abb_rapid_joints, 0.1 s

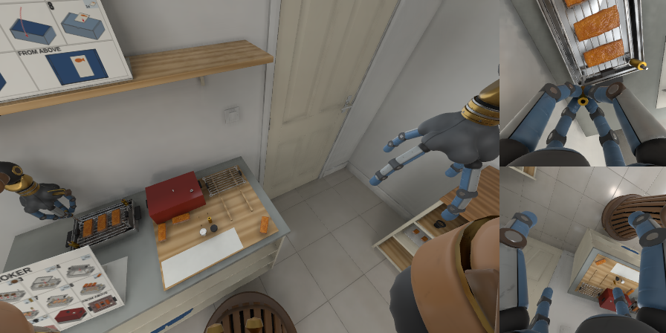R joints 104 95 -64 136 112 -104 -54, 355 -479 530, 0 0 -100, 0 100 0, 195, tips 0 -110 179, 109 0 179, 0 109 179, -109 0 179. L joints 75 78 -102 61 86 -74 32, 610 777 139, 0 0 -100, -71 -70 0, 12, tips 0 16 179, 16 0 179, 0 -16 179, -16 0 179. Torso joints 524. Base. Camera 112 -9 906, 66 -8 -75, -12 -99 0
T_ROB_R: MoveAbsJ [104.4,94.9,-64.0,136.2,112.4,-103.7,-54.3], vmax, fine, tool0;
T_ROB_R: g_MoveTo 195.4;
T_ROB_R: Set_thumb [0.0,-109.6,178.9];
T_ROB_R: Set_index [109.4,0.0,179.0];
T_ROB_R: Set_middle [0.0,109.4,179.0];
T_ROB_R: Set_ring [-109.4,0.0,179.0];
T_ROB_L: MoveAbsJ [75.3,78.3,-102.3,61.1,85.6,-73.8,32.4], vmax, fine, tool0;
T_ROB_L: g_MoveTo 12.3;
T_ROB_L: Set_thumb [0.0,16.1,178.6];
T_ROB_L: Set_index [15.5,0.1,178.7];
T_ROB_L: Set_middle [0.0,-15.8,178.7];
T_ROB_L: Set_ring [-16.3,-0.3,178.7];
Set_torso [523.9];
Set_base [0.0,0.0,0.0];

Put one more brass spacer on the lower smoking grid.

T_ROB_L: MoveAbsJ [75.2,77.7,-102.4,60.6,85.1,-73.3,32.2], vmax, fine, tool0;
T_ROB_L: g_MoveTo 0.0;
T_ROB_L: Set_thumb [0.0,4.3,172.2];
T_ROB_L: Set_index [-2.2,0.0,168.7];
T_ROB_L: Set_middle [0.0,2.0,168.6];
T_ROB_L: Set_ring [0.7,0.5,168.7];
Set_base [0.1,-0.1,0.0];
